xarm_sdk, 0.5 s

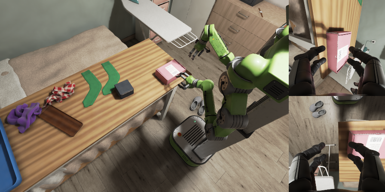R 498 -154 180, 10 0 -99, 0 100 0, 60, tips 18 -38 147, 18 38 147, -18 38 147, -18 -38 147. L 409 96 124, 81 0 -59, 59 0 81, 60, tips 18 38 147, 18 -38 147, -18 -38 147, -18 38 146. Base. Camera 31 818 1057, 39 -36 -85, -62 -78 5
right.set_servo_cartesian([497.9, -154.2, 180.3, -179.8, 6.0, -179.8])
right.set_gripper_position(403)
right.move_thumb(18.2, -37.7, 146.6)
right.move_index(18.4, 38.0, 146.9)
right.move_middle(-18.4, 38.0, 146.8)
right.move_ring(-18.4, -37.8, 146.7)
left.set_servo_cartesian([408.6, 96.0, 124.3, 126.1, -0.1, 89.9])
left.set_gripper_position(406)
left.move_thumb(18.3, 38.2, 146.8)
left.move_index(18.4, -38.0, 146.7)
left.move_middle(-18.4, -37.9, 146.6)
left.move_ring(-18.4, 37.8, 146.3)
base.move(0.0, 0.0, 0.0)

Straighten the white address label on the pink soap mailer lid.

finish()
